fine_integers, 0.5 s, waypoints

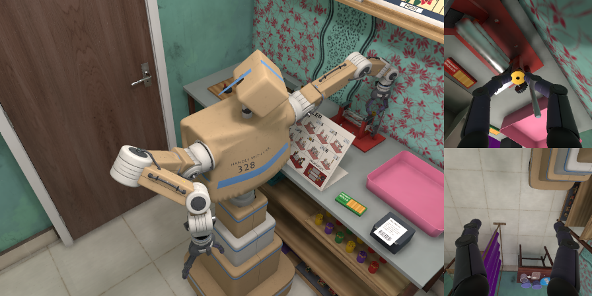R 274 -383 229, 0 0 -100, 0 100 0, 126, tips 0 -74 146, 0 74 147. L 86 796 160, -1 -1 -100, 61 80 -1, 18, tips 0 18 145, 0 -17 146. Base. Camera 813 -694 1345, -58 43 -69, 60 80 -2
27365,-38266,22883,-5,-31396,4,12610,0,-7440,14612,0,7365,14673,8617,79601,16029,-10024,-29669,192,1789,0,1754,14530,0,-1696,14595,0,0,0

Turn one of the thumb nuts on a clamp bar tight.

27388,-38293,22871,0,-31407,-6,12610,0,-7436,14613,0,7361,14675,8684,79568,16216,-14512,-27805,80,324,0,-1664,12503,0,2890,11430,47,1,0
